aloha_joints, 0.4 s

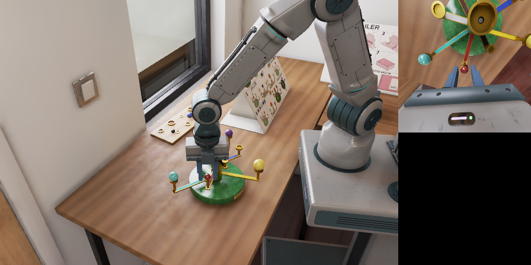R joints -41 23 -21 120 13 38 -90, 449 167 130, 0 1 -100, -98 -19 0, 29. Torso joints 570. Base. Camera 338 831 758, 16 -80 -58, -98 -17 -3
[-0.708, 0.410, -0.360, 2.096, 0.235, 0.667, -1.575, 0.27, 0.570, 0.000, 0.000, 0.000]

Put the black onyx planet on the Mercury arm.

[-0.694, 0.357, -0.384, 2.059, 0.198, 0.754, -1.561, 0.27, 0.570, 0.000, 0.000, 0.000]
